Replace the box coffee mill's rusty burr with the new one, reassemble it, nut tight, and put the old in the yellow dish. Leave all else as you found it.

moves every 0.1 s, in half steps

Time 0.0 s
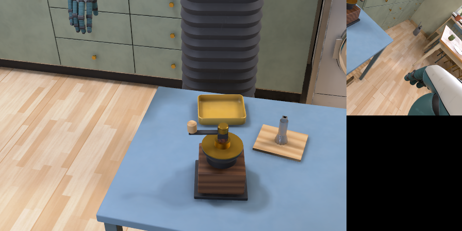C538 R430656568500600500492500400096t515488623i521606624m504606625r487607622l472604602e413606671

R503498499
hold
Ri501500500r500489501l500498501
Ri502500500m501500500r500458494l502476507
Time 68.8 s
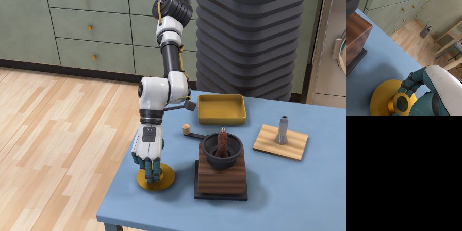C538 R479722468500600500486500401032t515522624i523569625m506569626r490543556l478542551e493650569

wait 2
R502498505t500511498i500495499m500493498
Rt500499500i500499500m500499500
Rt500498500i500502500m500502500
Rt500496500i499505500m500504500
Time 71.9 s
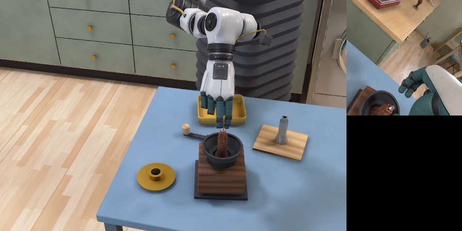C538 R523673465500600499487500401036t515521625i524573625m506572625r490540566l478539559e503650563

R501552503
R501550503
R501544503
R501536503t500506499i500495500m500496500
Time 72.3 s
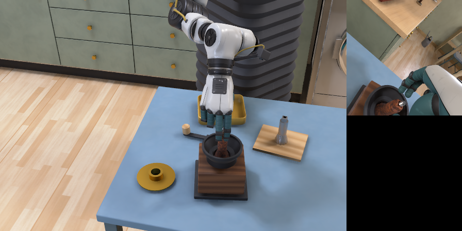C538 R523684465500600500487500401036t515521625i524573625m506572625r490540566l478539559e505653566

R501524503
R501514503t500506500i500495500m500496501
Ri500495500m500496500
Rt500503500i500495500m500495500
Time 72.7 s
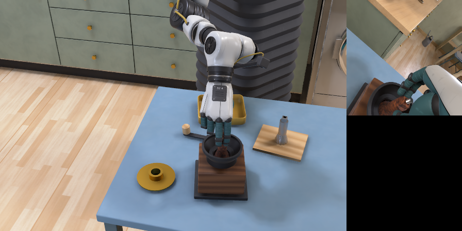C538 R523688465500600500487500401025t515527625i524566625m506567625r490540566l478539559e506655567

Rt500505500i500495500m500495500
Rt500500499i500495500m500495500
Rt500499500i500495500m500495500
Ri500499500m500495500
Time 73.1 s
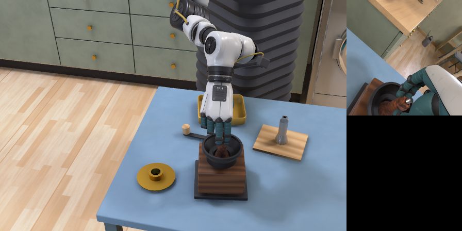C538 R523688465500600500487500401019t515527624i524561626m506562626r490540566l478539559e506655567

Rt501510498i499497499m500498499r500500499
Rt501519495i499494497m500495497r500500497l501500498
hold
Rt501516496i499493498m499494497r500500497l501500497
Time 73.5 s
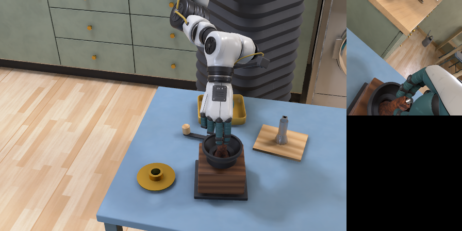C538 R523688465500600500487500401016t515530624i524561625m507562625r490540564l479539558e506655567

Ri499492498m499492497r500500497
R501484503t502516495r500500497l501500498
R499464502i498492497r500500497l500500498
R499440502t502517494i498491497m500491496r500500497l500500498
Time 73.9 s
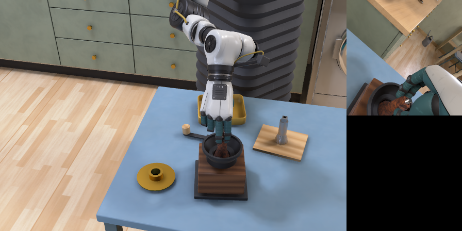C538 R523686465500600500487500401016t515530624i524560625m506562626r490540560l479540555e505654566

R501420503t502519493i498490496m500490495l500500498
R501412503t502521493m499489495r500501498l500501498
R501410503l500501498
R501416503
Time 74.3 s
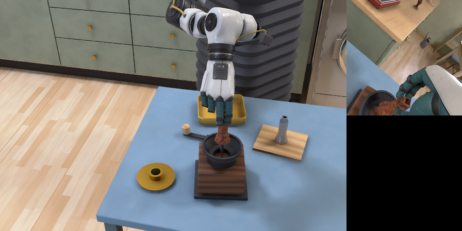C538 R523671465500600499487499401015t515530624i524560625m506561625r490541558l479540552e503650562

R501420503r499501499l500501499
R504436512
R511460526
R520488553500502500500r500502499
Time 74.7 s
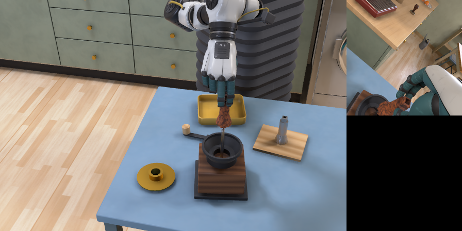C538 R524659467500600499487499401015t515531624i524560625m506561625r490541557l478541551e501646560

R532508583
R538526611502504501500
R540538629502504501500
R534548638502504501500
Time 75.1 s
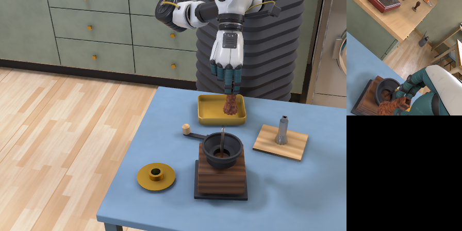C538 R530664486500600499485499401015t515531624i524560625m505561625r490543556l478541551e494652571

R525554639501504498500
R515558639501506498500
R506562640503506499500
R496566636
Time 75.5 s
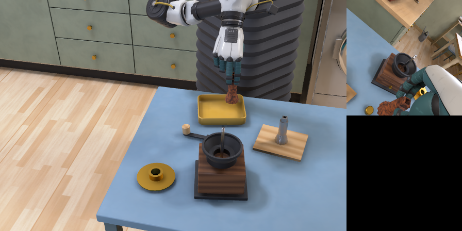C538 R533676513500600499481499402015t515531624i524560625m506561625r490543556l478541551e486659592

R487570632502504501500
R485568616
R486562591502504501500
R491552561
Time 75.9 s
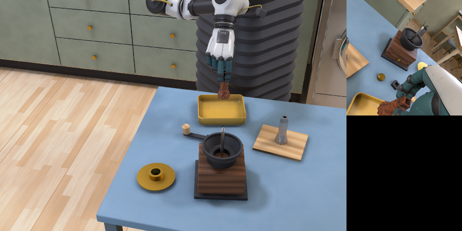C538 R530689536500600500479500402015t515531624i524560625m505561625r490543556l478541551e485663619

R495542535
R500528515
hold
hold
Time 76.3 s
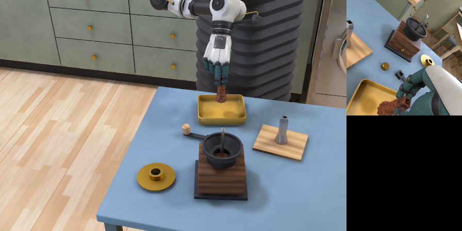C538 R529696541500600500478500402015t515531624i524560625m505561625r490543556l478541551e487664628

hold
hold
hold
hold
R505498498
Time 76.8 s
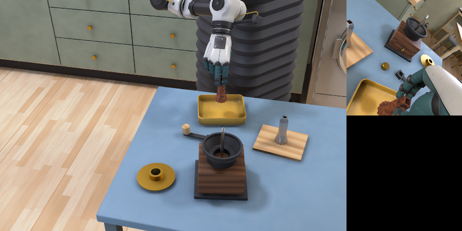C538 R529696541500600500478500402015t515531624i524560625m505561625r490543556l478541551e487664628

hold
hold
hold
R504518501
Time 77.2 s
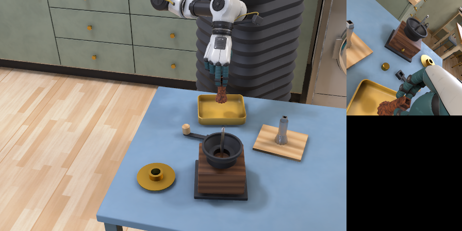C538 R529696541500600500478500402015t515531624i524560625m505561625r490543556l478541551e488664628

R504540501
R502554501
R503548499
R503536499
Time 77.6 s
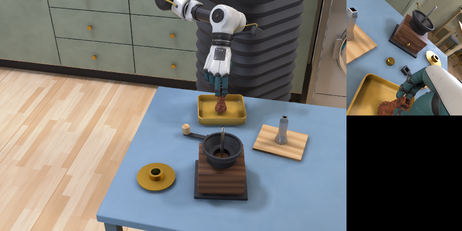C538 R529707541500600500478500402015t515531624i524560625m505561625r490543556l478541551e492666632

R503520499498500499500
R502508501
Rt501521493i498490497
hold
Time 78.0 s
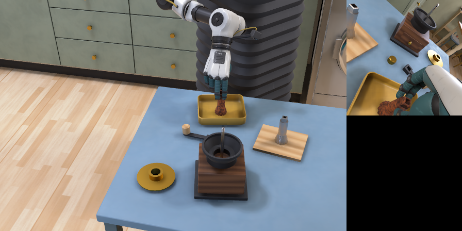C538 R530709541500600499478500402015t515531624i524560625m505561625r490543556l478541551e492666633

hold
R503500499t501516495i498492497m500492496
Rt500505499i500497499m500497499
Rt500499500i500501500m500501500
Rt500497500i500504500m500503500
Rt500496500i500505500m500505500
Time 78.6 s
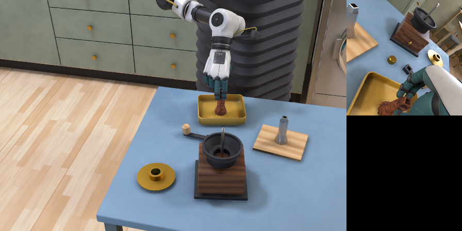C538 R529709541500600500478500402020t515528624i524562625m506563625r490543556l478541551e492666633

Rt500494500i500509500m500508500r500498503l500499501
Rt500496500i500507500m500506500r500497504l501498505
Rt501498500i500504500r500500505l500499504
R504494500t501497500i500504500m501503500r500500503l500499503
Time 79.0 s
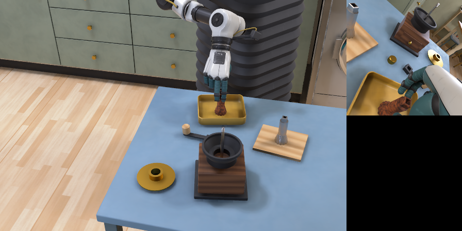C538 R529709541500600500478500402032t515523624i524570625m506570625r490541561l478540555e492666633

R504478500r500500502l500500502
R504460500t500498500r500500502
R505448498m500501500r500500502l501500502
R512448492502498501500r500500502
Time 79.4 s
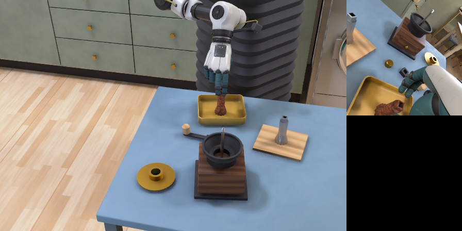C538 R530701541500600499478500402037t515521624i524573625m506573625r490541563l479539558e491665631

R530454473502494501500r500500502l500500502
R552462454500488500500r500500502l500500502
R573466434500480500500
R589470421499474502500r500499501
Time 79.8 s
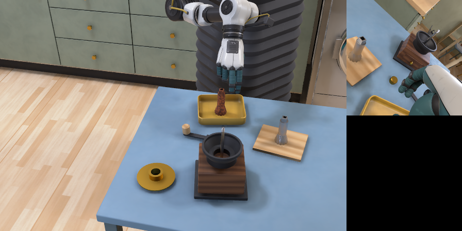C538 R540694530500600500488500401037t515521624i524573625m506573625r490541565l478539560e501671622

R595474415499468502500
R596478413500466500500
R596482413500466500500
R590486417498470499500
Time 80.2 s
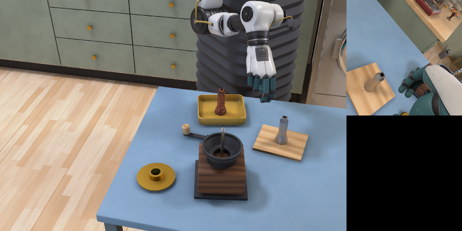C538 R559691513500600500511500401037t515521624i524573625m506573625r490540566l478539560e522676604

R579494430498476499500
R562500445498484499500
R542508465498492499500
R525510480500496500500
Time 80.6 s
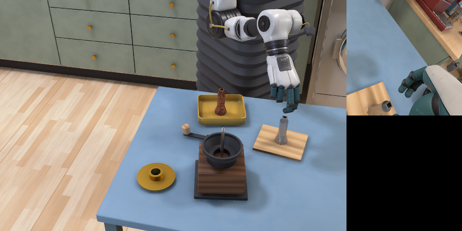C538 R570692503500600500521500402037t515521624i524573625m506573625r490540566l478539560e535674594

R511508494
R503500499
R499498502498500499500
hold
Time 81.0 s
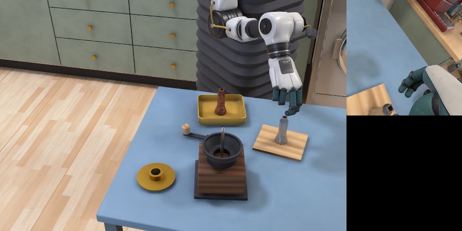C538 R571692502500600500522500402037t515521624i524573625m506573625r490540566l478539560e536673593

R501498503
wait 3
R499496504
hold
hold
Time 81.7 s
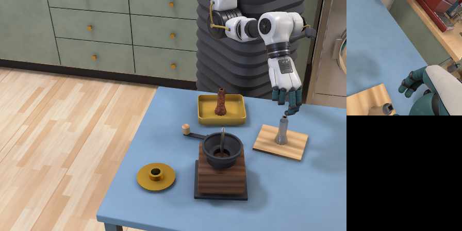C538 R571692502500600500522500402037t515521624i524573625m506573625r490540566l478539560e536674594

hold
R501518503
R503538503
R503552503
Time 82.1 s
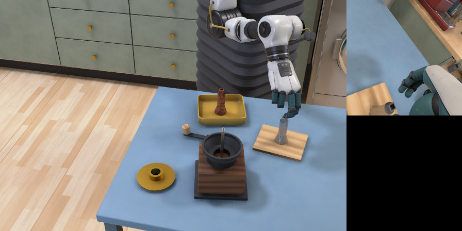C538 R571696502500600500521500402037t515521624i524573625m506573625r490540566l478539560e535674595

R503548503
R501542503
R501532503t500505500i500495500m500495500
R502520501
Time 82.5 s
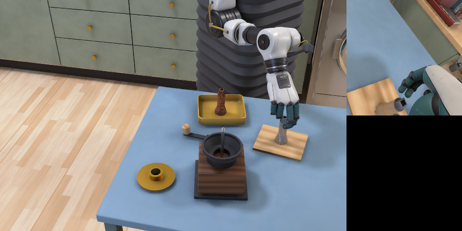C538 R571705502500600500522500402035t515522624i524572625m506572625r490540566l478539560e535675597

R501512503t500505500i500495500m500495500
R501506503t500504500i500495500m500495500
Rt500504500i500495500m500495500
Rt500504500i500495500m500495500
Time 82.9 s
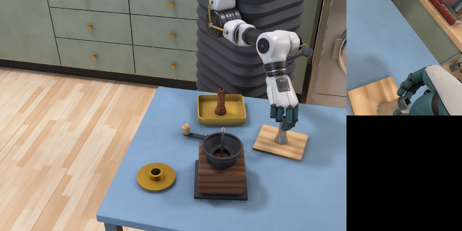C538 R571707502500600500522500402022t515528624i524565625m506565625r490540566l478539560e535675598

Rt500504500i500495500m500495500
Rt500499500i500495500m500495500
Rt500501500i500499500m500499500
Rt500510498i499497499m500496498r500500499l501500499
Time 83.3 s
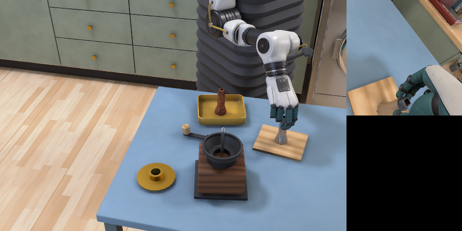C538 R571707502500600500522500402019t515527625i524561626m506561626r490540566l478539560e535675598

Rt501519494i499494497m499494496r500500497l501500497
Rt502523492i498490496m499490495
Rr500500497l501500497
Ri498489497m500489496r500500497l500500498
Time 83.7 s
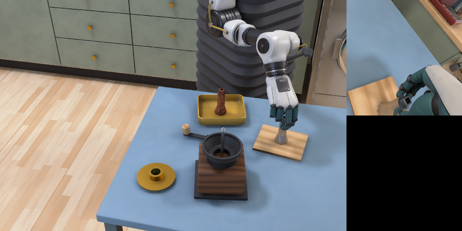C538 R571708502500600500521500402015t516531624i524561625m506561625r490540563l479539557e535675598

R500484500l500500498
R497466497r500500497l500500498
R485438488500498500500
R467414474500494500500i498489496r500501497l500501498
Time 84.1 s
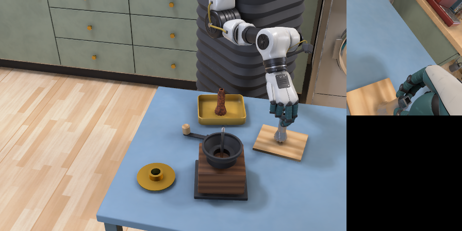C538 R570702501500600500522500402015t516531624i524561626m506561626r490540559l479539554e533674596

R448400458500490500500
R430396447500486500500
R423398440500482500500r500501499l500501498
R419400438500480500500
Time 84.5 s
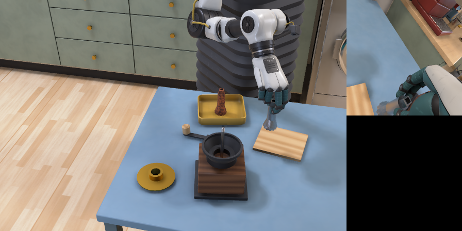C538 R557683491500600500531500405015t516531624i524561625m506561626r490541557l478541552e516667580

R417402438500480500500
R414406434500480500500r499501499
R412412434500480500500
R412418434501482498500
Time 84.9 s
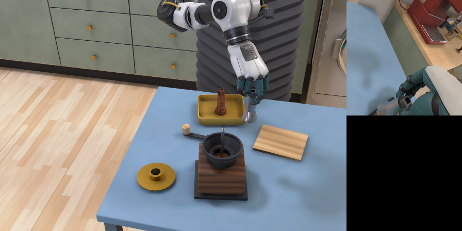C538 R539666478499600500544500410015t516531624i524561625m506561626r490542556l478541551e494647565

R419432438501486498500
R431450445498490499500
R449474461498492499500
R468496477
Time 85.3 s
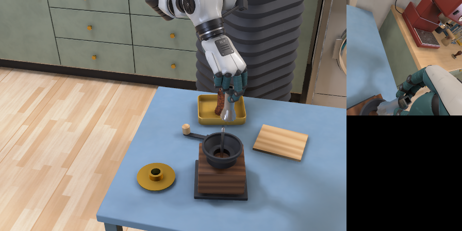C538 R525656466500600500551500414015t515531624i524561625m506561626r490542556l478541551e489635559

R484506492
hold
R499498502
R501496503
